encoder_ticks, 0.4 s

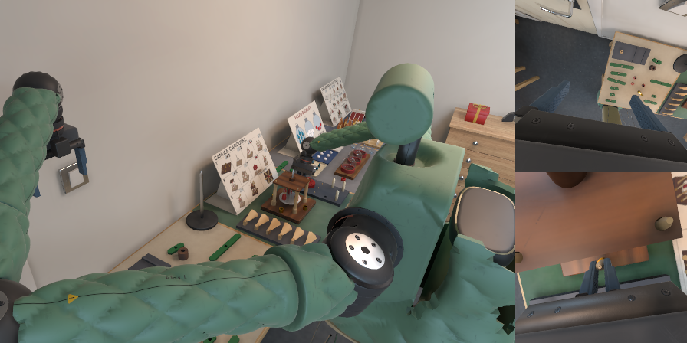R joints 43 87 -72 92 -68 61 82, 567 -698 78, 0 38 -93, 100 1 1, 12. L joints 109 59 -91 103 103 -103 45, 742 363 574, 0 0 -100, 0 -100 0, 110. Torso joints 771. Base. Camera -8 764 1051, 42 -75 -50, -85 -52 6
2538,3036,1225,3093,1271,2738,2986,12,3292,2714,1017,3215,3223,875,2565,110,771,0,0,2048

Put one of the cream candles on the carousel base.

2537,3036,1225,3093,1272,2737,2985,27,3292,2714,1017,3215,3223,875,2565,110,771,0,0,2048
